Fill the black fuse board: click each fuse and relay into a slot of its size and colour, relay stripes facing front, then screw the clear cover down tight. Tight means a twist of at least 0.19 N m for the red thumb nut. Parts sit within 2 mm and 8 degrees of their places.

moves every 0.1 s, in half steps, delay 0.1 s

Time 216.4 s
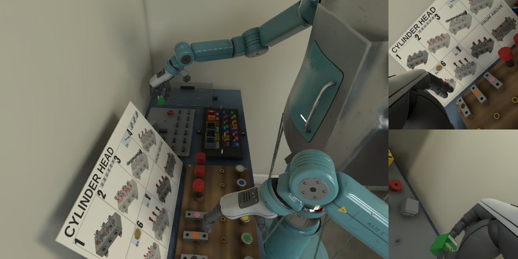C540 R468640466495598517404500472012t515527624i516565625m507544564e564585484 L525627316503600500600497492096t515512623i521394624m504394625e609601282

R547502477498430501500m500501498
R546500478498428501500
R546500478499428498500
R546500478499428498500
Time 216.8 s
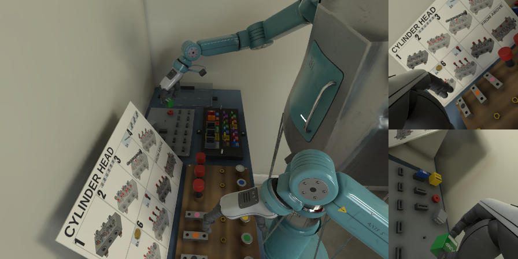C540 R478640461487598512431500428013t515527624i516565625m507545562e568582490 L525627316503600500600497492096t515512623i521394624m504394625e609601282

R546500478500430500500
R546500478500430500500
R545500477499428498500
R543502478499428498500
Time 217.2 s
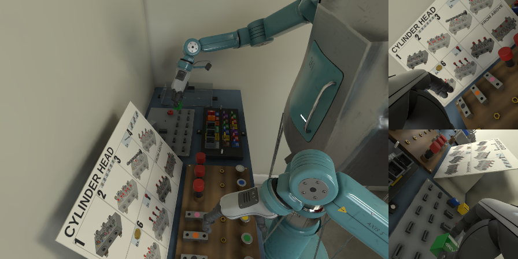C540 R488640456483598505476500403013t515527624i516565625m507545562e567581490 L525627316503600500600497492096t515512623i521394624m504394625e609601282

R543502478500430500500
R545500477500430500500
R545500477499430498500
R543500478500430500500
